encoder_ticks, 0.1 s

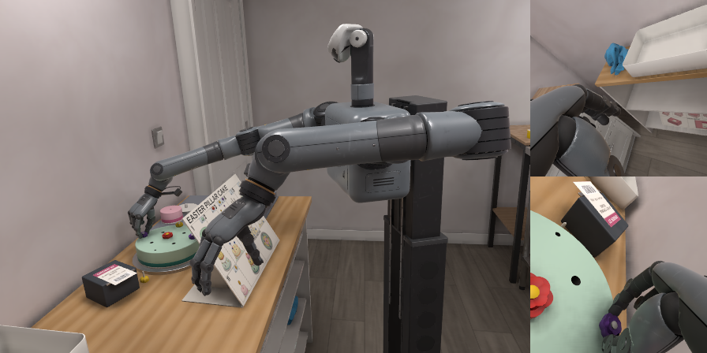R joints 69 35 -68 29 114 -45 -62, 779 -276 90, 18 -8 -98, 63 77 5, 11, tips 16 28 123, 25 65 124, 6 45 64, -14 43 57. L joints 101 127 -102 114 -98 57 -143, 462 462 306, 0 0 -100, -91 -42 0, 96, tips 17 13 122, 29 -106 123, 6 -107 125, -18 -107 121. Torso joints 732. Base. Camera 443 1119 671, -9 -95 -29, -99 11 -8
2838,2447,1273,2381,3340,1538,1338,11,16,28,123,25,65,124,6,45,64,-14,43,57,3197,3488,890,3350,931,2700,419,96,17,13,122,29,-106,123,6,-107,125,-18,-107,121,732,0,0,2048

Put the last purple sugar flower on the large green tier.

2841,2427,1287,2344,3339,1528,1318,0,20,43,119,24,51,120,6,44,64,-13,43,57,3197,3484,890,3349,931,2701,421,96,17,13,122,29,-106,123,6,-102,125,-18,-105,121,732,0,0,2048
